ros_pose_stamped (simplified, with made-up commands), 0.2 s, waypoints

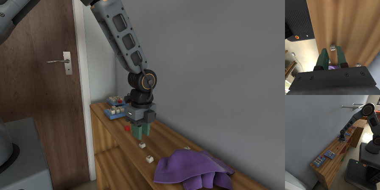R 456 -49 52, 0 1 -100, 100 4 0, 26. Base. Camera 164 -386 318, 63 72 -28, 75 -66 2
pose: {position: {x: 0.4562, y: -0.0493, z: 0.0518}, orientation: {x: -0.693, y: -0.721, z: -0.003, w: 0.001}}
gripper: {position: 0.0256}
base: {forward: 0.0000, left: 0.0000, turn_left: 0.000}

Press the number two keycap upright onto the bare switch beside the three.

pose: {position: {x: 0.4565, y: -0.0507, z: 0.0491}, orientation: {x: -0.692, y: -0.722, z: 0.000, w: 0.000}}
